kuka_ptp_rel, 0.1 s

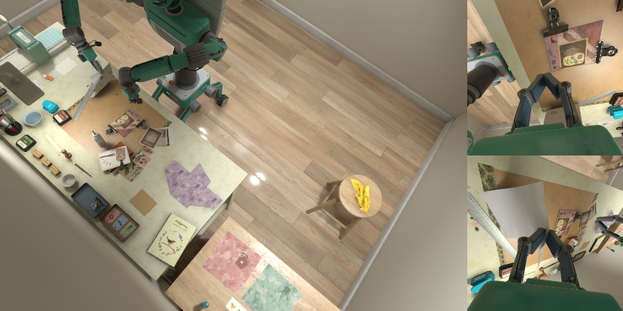R joints 119 30 71 90 -47 -61 -128, 539 -77 916, 2 52 -86, 3 86 52, 2. L joints 137 18 42 89 -38 -66 -50, 537 163 888, 0 -9 -100, 100 0 0, 0. Torso joints 110. Base. Camera 957 1031 2294, -35 -18 -92, -63 77 9

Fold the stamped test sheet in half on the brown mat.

R: PTP_REL {A1 -2.38, A2 2.36, A3 1.03, A4 1.39, A5 0.93, A6 2.73, A7 -2.43}
R: GRIP(0.0)
